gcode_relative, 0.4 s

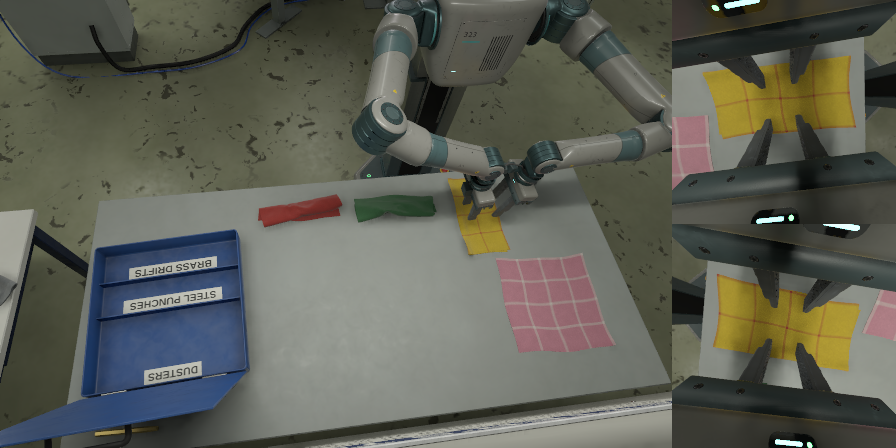R 496 -35 921, -1 14 -99, 100 5 -1, 44. L 493 47 921, 0 -14 -99, -100 -4 0, 43. Base. Camera 1073 -565 2045, -45 8 -89, 11 99 4

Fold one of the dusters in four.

T1 G91 G1 X-0.5 Y-0.5 Z-13.4 A0.1 B0.0 C0.2 S44.4
T2 G91 G1 X-0.3 Y0.2 Z-13.5
